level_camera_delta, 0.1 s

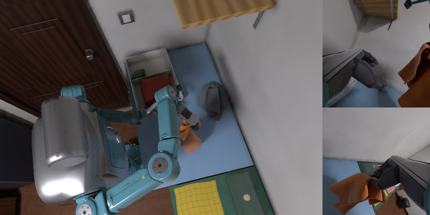R 82 884 264, 14 99 -10, 78 -17 -61, 1, tips 13 35 125, 22 49 125, 4 54 126. L -27 1034 386, 93 23 -28, -35 40 -85, 59, tips 15 -10 125, 21 -84 126, 4 -84 125. Base. Camera 2044, -7 93 37, 100 7 0

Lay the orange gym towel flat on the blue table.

R499497505500513500499t504528488i496482491m501490495 L508498492499501497501t500500500i500500500m500499500 B500500500
